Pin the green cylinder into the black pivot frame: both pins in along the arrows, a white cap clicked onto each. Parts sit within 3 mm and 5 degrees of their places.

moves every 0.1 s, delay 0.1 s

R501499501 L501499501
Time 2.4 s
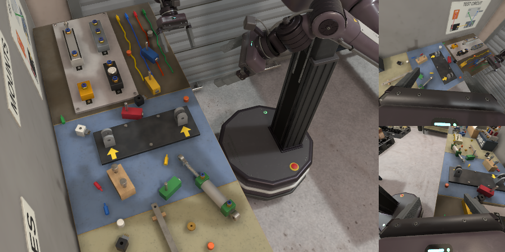C555 R493764527529559424415479452110e511671626 L521686429427566517518495598110e637675413

B502502503
B508508512
B517517524
B525526536
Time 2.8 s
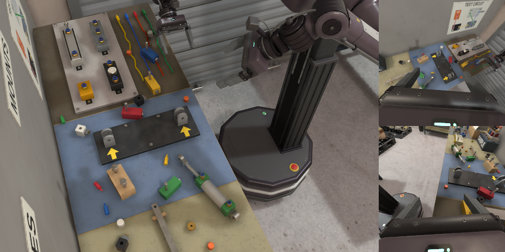C555 R493764523530558425416479450110e509671623 L523685426427566515516495599110e638674412

B531533545
B536539553
B539544559
B541547563
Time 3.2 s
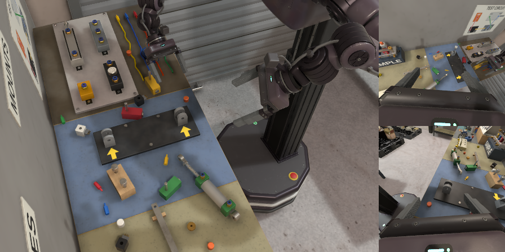C555 R487764485542559430424480438110e490671591 L530687393425566504501495600110e646674399

B542547565
B542546564
B540544561
B536541555
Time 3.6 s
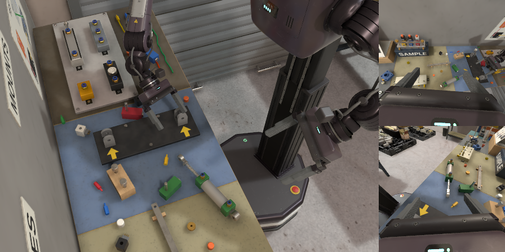C555 R489764436554559440438480424110e471671542 L551686355426566490481495598110e663675384

B532535548
B526528540
B520521530
B512512518
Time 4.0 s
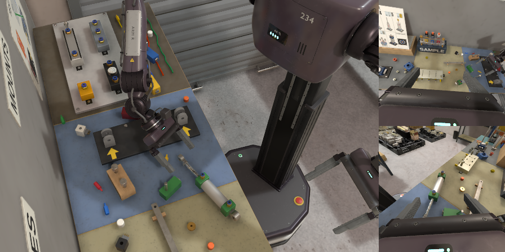C555 R498764402562559449450480416110e464671501 L570687330428566479468494594110e677675375

hold
hold
hold
hold
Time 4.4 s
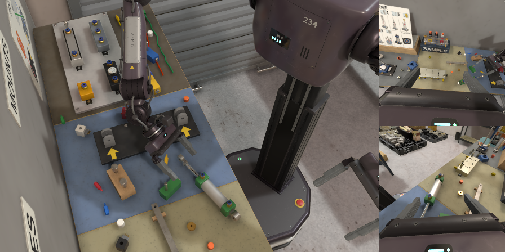C555 R498764399563559450451479415110e463671493 L572686329428566478466495594110e680675373

hold
hold
R501500499
hold
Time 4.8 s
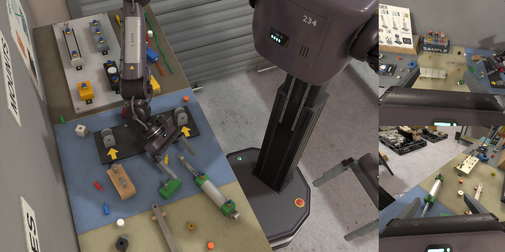C555 R498764398563559450451480415110e463671492 L572687327429566478466495594110e680674373

hold
hold
R506501500501503501460 L500499502
R514505497503507503460
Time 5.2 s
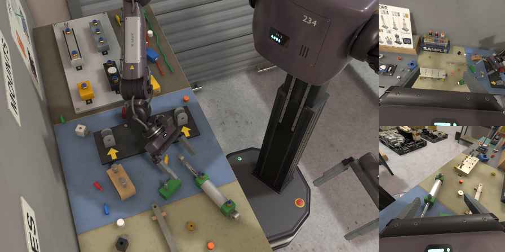C555 R499764398563559449451480415110e463671492 L572686328428566478466495594110e680675373

R523509495506512505460
R531511494507517507500
R535515494507519508465
R533518494507518507500
